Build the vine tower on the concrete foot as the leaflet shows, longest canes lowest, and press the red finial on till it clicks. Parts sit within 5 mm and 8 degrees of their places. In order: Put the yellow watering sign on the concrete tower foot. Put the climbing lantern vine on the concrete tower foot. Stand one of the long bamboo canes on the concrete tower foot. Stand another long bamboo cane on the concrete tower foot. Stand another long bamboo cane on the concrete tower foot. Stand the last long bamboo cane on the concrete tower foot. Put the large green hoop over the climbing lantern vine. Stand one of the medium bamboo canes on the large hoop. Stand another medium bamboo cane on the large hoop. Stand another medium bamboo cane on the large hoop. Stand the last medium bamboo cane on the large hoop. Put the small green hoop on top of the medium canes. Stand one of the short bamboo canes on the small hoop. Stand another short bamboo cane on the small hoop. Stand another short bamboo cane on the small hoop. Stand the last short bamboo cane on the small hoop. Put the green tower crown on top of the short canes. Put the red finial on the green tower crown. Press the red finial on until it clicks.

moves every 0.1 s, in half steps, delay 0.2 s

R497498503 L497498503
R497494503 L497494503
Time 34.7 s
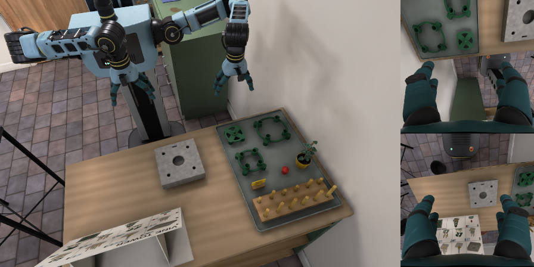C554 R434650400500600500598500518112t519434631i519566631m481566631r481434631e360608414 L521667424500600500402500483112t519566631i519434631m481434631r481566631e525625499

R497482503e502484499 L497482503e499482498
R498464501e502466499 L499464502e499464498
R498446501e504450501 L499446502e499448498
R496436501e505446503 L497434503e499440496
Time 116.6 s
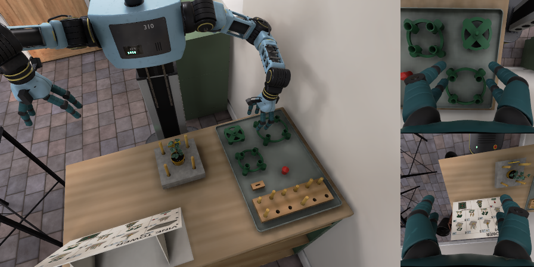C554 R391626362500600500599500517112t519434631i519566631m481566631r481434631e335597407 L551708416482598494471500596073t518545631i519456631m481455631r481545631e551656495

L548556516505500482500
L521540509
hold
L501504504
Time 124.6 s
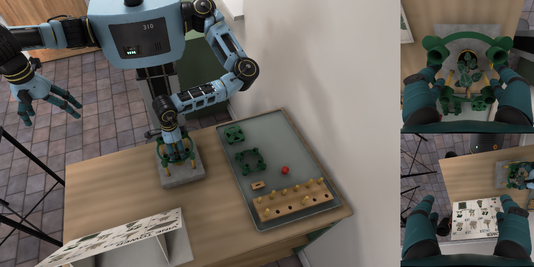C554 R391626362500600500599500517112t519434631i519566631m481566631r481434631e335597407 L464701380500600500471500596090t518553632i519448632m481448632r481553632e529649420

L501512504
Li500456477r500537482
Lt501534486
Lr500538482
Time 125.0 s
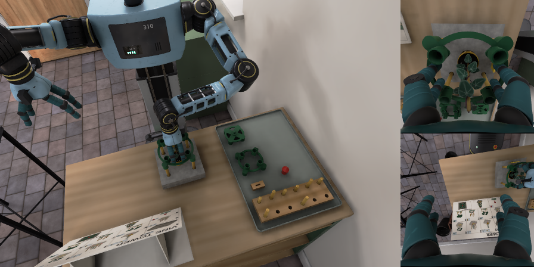C554 R391626362500600500599500517112t519434631i519566631m481566631r481434631e335597407 L464705380500600499471501596090t518553632i519448632m481448632r481553632e529650421

Lt501534485r500538481
Lt501505497i500490496m500491496r500507497
Lt501496499i500499499m500499499r500499499
Lt501499499i500502499m500502499r500497500
Lt500496500i500505500m500505500r500495500
Lt500498500i500501500m500501500r500499500
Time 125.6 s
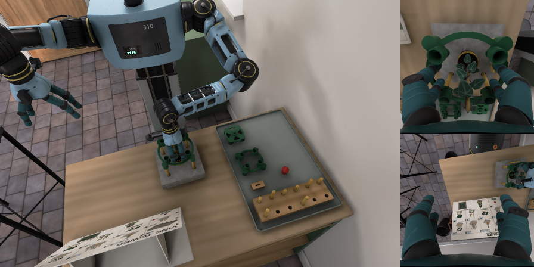C554 R391626362500600500599500517112t519434631i519566631m481566631r481434631e335597407 L464705380500600499471501596088t518552631i519447631m481448631r481552631e529650421

Lt500495500i500506501m500506501r500493501
Lt500492501i500512501m500512501r500488501
Lt500490500i500516500m500516500r500484500
Lt500491500i500514500m500514500r500486500
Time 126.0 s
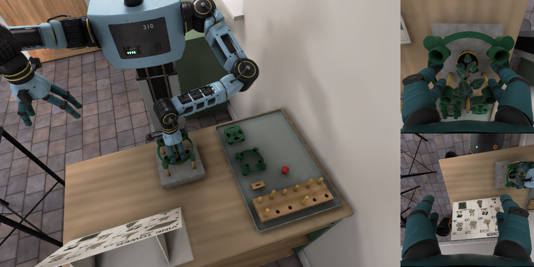C554 R391626362500600500599500517112t519434631i519566631m481566631r481434631e335597407 L464705380500600499471501596080t519548631i519452631m481452631r481548631e529650421

Lt500504499i500494499m500494499r500507499
hold
Lt500507500
hold
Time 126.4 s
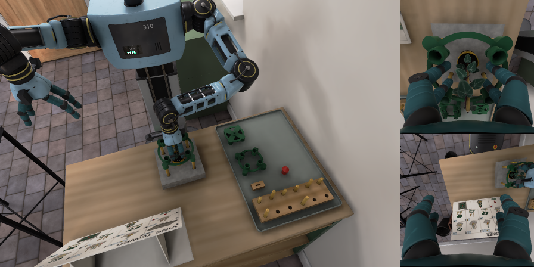C554 R391626362500600500599500517112t519434631i519566631m481566631r481434631e335597407 L464705380500600499471501596065t519542631i519461632m481461631r481539632e529650421

Lr500502500
L501488502
L501466502
L501444502
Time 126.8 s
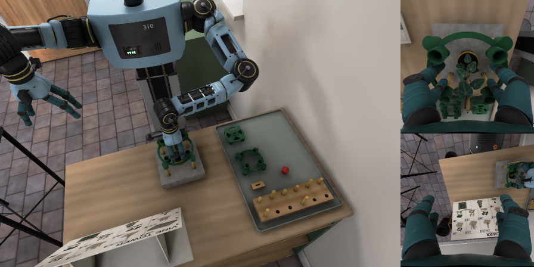C554 R391626362500600500599500517112t519434631i519566631m481566631r481434631e335597407 L464704380500600499471501596077t519547631i519454631m481454631r481547631e529650421

L501426502
L502418501
L502414501e502462485
L513416494499494504500
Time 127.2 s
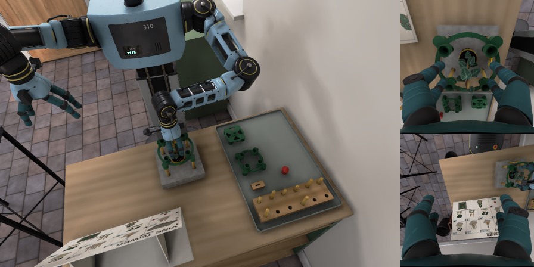C554 R391626362500600500599500517112t519434631i519566631m481566631r481434631e335597407 L464695380500600499471501596078t519547631i519453631m481454631r481547631e529648420

L532420481498484509500
L555434466496474516500t500489500i500512500m500513500r500488500
L576452452493466519500i500513500
L590470442491462519500t500489500i500512500m500513500r500488500
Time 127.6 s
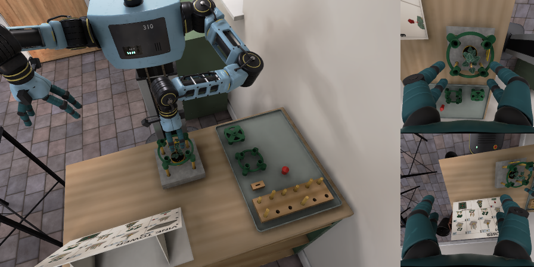C554 R390626362500600500599500517112t519434631i519566631m481566631r481434631e335597407 L467681378497600498466501594077t519547631i519453631m481454631r481547631e531642419

L597486437489460520500t500488500i500512500m500512500r500488500
L599496437487460520500t500488500i500512500m500512500r500488500
L599504437485460519500t500488500i500512500m500512500r500488500
L597508437484460517500t500495500i500505500m500504500r500494500
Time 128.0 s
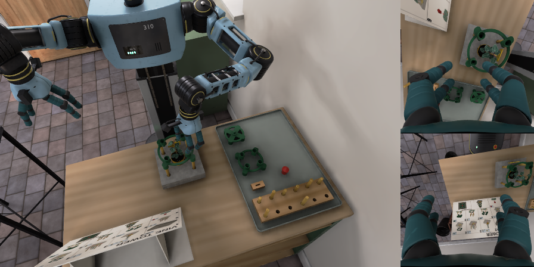C554 R391626362500600500599500517112t519434631i519566631m481566631r481434631e335597407 L482676367486599491446500584047t519532631i519468631m481469631r481532631e540640425

L597512437483460515500t500495499i500506499m500506499r500493499
L597514437482460516500t500495500i500504500m500504500r500495500
L596516436479460514500t500497499i500504499m500504499r500496499e520502528
L594518436479460514500t500494499i500508498m500508498r500492498
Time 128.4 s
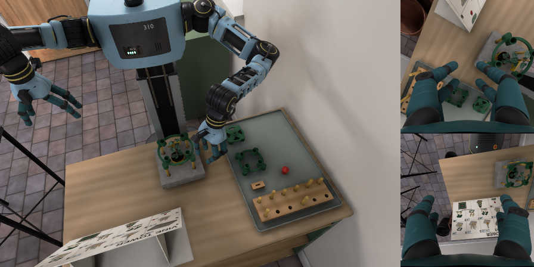C554 R391626362500600500599500517112t519434631i519566631m481566631r481434631e335597408 L498677355479595479428499569029t519523631i519477631m481478631r481523631e546641432

L593520439479460512500t500498500i500502500m500501500r500498500
L593522439478460510500t500496499i500505499m500505499r500494499
L591524439476460509500t500502500i500498501m500498501r500502501
L591528439475460507500t500502501m500498501
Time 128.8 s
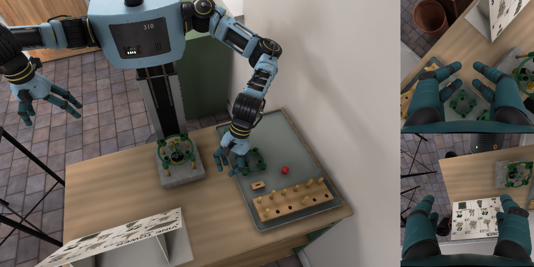C554 R391626362500600500599500517112t519434631i519566631m481566631r481434631e335597408 L515680344478590463413499550019t519517631i519482630m481483630r481517630e549642436

L589536440475460507500
L585542441474460505500
L580552444474460505500
L573564448476460503500
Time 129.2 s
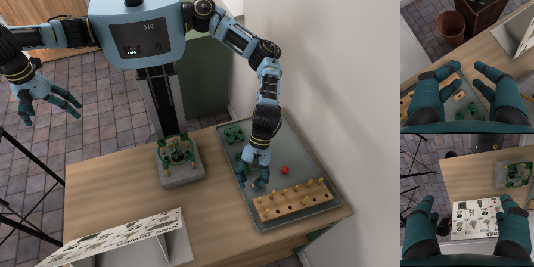C554 R391626362500600500599500517112t519434631i519566631m481566631r481434631e335597408 L531685332484583447404499528022t519519631i519481631m481481631r481519631e549644438

L564580455475460501500
L547590466479466500500
L526594482485476498500e470534488
L509586493491488498500e471528487
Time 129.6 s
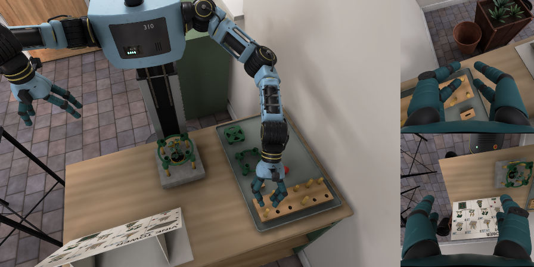C554 R391626362500600500599500517112t519434631i519566631m481566631r481434631e335597408 L544697322496575433400499505022t519519631i519481631m481481631r481519631e546649436

L500574500495494497500
L497554503
L497530503
hold
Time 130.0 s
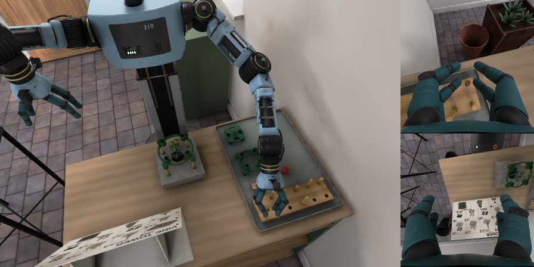C554 R391626362500600500599500517112t519434631i519566631m481566631r481434631e335597408 L547711321502571430400500497022t519519631i519481631m481481631r481519631e541655435

hold
hold
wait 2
L496498501
L494498502
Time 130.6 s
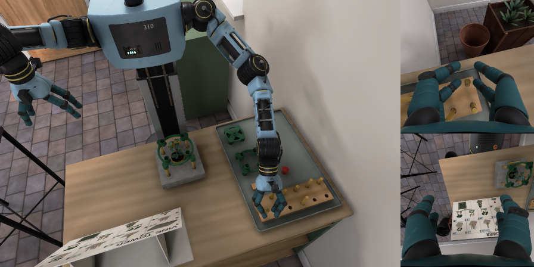C554 R391626362500600500599500517112t519434631i519566631m481566631r481434631e335597408 L547714321503571430400500497022t519519631i519481631m481481631r481519631e540656434

hold
hold
hold
hold
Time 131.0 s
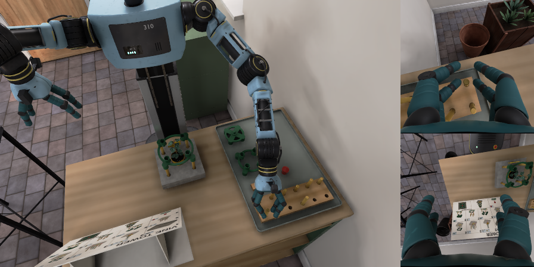C554 R391626362500600500599500517112t519434631i519566631m481566631r481434631e335597408 L546714320503571430400500497022t519519631i519481631m481481631r481519631e540656434

Lt500494499i500504500m500504500r500495500
L501500502
Lm500504500
Lt500495500i500504500m500504500r500495500
Li500504500m500504500r500495500
Lt500496500i500504500m500504500
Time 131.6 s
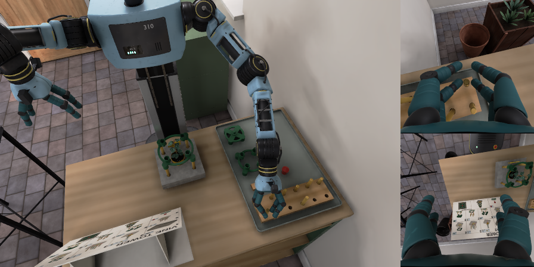C554 R391626362500600500599500517112t519434631i519566631m481566631r481434631e335597408 L547714320503571430400500497014t519514631i519484631m481484631r481515631e539656434

Lt500496500i500504500m500499500r500500501
Lt500496500i500504500m500499500r500501500
Lt500496501i500504501
L499496502t500496500i500504500r500500499
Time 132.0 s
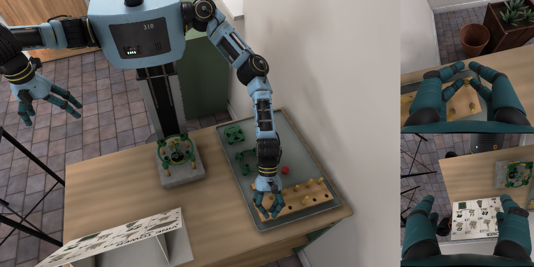C554 R391626362500600500599500517112t519434631i519566631m481566631r481434631e335597408 L547714320503571430400500497005t519509631i519488631m481486631r481512632e539656434

L499480502i500504500
L499460502t500498499i500503499m500503499r500496499
L495442505498502501500t500495497i500507496m500509497r500491497
L486432510500504500500t500496498i500505497m500506498r500494498
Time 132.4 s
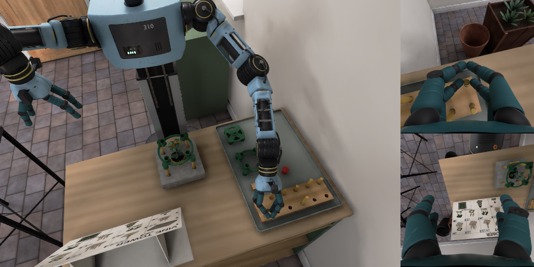C554 R391626362500600500599500517112t519434631i519566631m481566631r481434631e335597408 L547713320503571430400500497000t519505631i519492631m481485631r481513631e540656434

L460428522500514500500i500505498
L433428535500522500500
L409438546500530500500t500497499e536482538
L395448555501534502500i500505498e531482535
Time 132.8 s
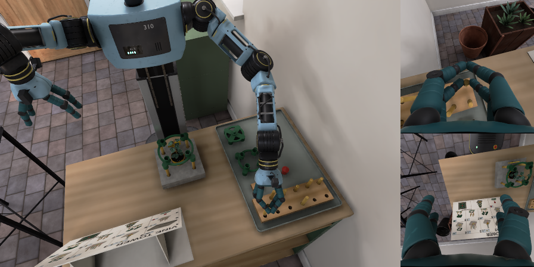C554 R391626362500600500599500517112t519434631i519566631m481566631r481434631e335597408 L544703322501571429400500499000t519505631i519492631m481487631r481511631e544653437

L389458556501536502500
L386462559501538502500
L385464557501538502500t500498499i500504498
L386464559501538502500
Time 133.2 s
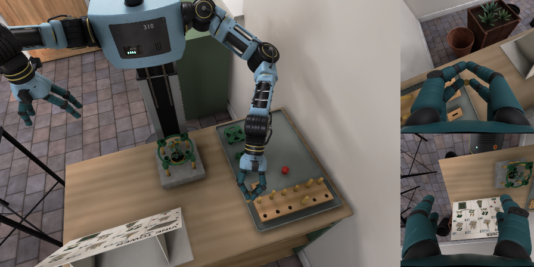C554 R391626362500600500599500517112t519434631i519566631m481566631r481434631e335597407 L528693330488571430401501517000t519505631i519492631m481487631r481511631e550650444

L385466557502536501500
L386466559501536502500
L383464558501538502500
L383464558501538502500e499492488
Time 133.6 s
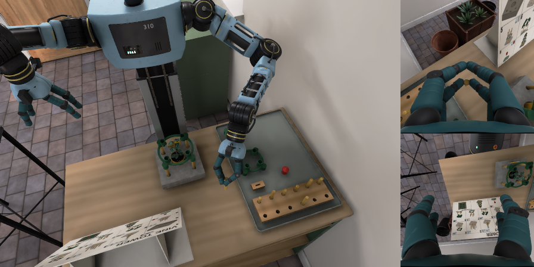C554 R391626362500600500599500517112t519434631i519566631m481566631r481434631e335597407 L508687340474571434407501538000t519505631i519492631m481487631r481511631e552649447

L385464557500538500500e493496481
L385466557502536499500e489498476
L385464557501536502500
L385464557502536501500
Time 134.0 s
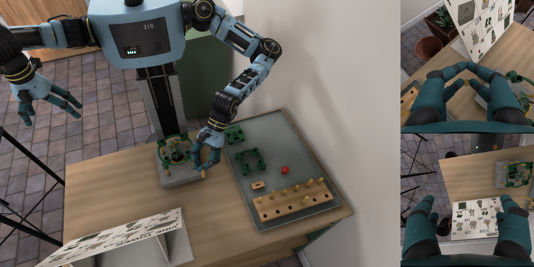C554 R391626362500600500599500517112t519434631i519566631m481566631r481434631e335597407 L488681350460571441417501556000t519505631i519492631m481487631r481511631e552649446

L385468557501536502500
L391474556500534500500
L415490545500526500500
L440504531t500498499
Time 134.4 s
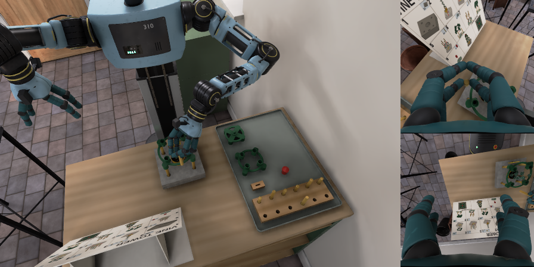C554 R391626362500600500599500517112t519434631i519566631m481566631r481434631e335597407 L468675359449571451431500572000t519505631i519492631m481487631r481511631e549649441

L469510517501506502500
hold
hold
L501498504i500503499
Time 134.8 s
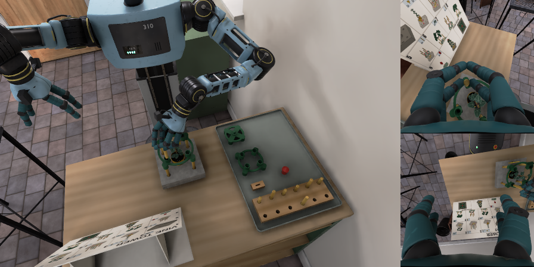C554 R391626362500600500599500517112t519434631i519566631m481566631r481434631e335597407 L456675366444571457439500580000t519505631i519492631m481487631r481511631e545652437

hold
hold
L501504502i500503498
L501512502501500498500
L501520502
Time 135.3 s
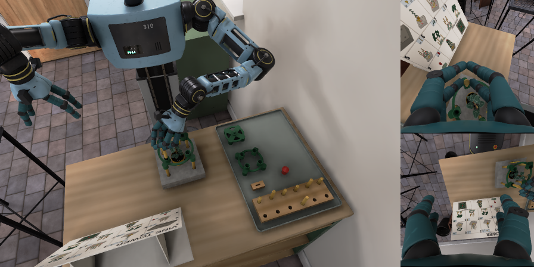C554 R391626362500600500599500517112t519434631i519566631m481566631r481434631e335597407 L455675366443571457440500580000t519505631i519492631m481487631r481511631e545652437

L501524504
L501526504
L501526504
L501518502
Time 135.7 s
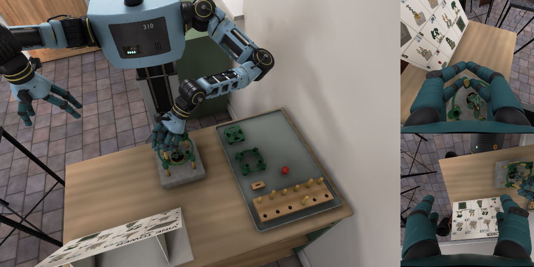C554 R391626362500600500599500517112t519434631i519566631m481566631r481434631e335597407 L455678366444571458440500580000t519505631i519492630m481487631r481511631e544653437

hold
hold
hold
hold
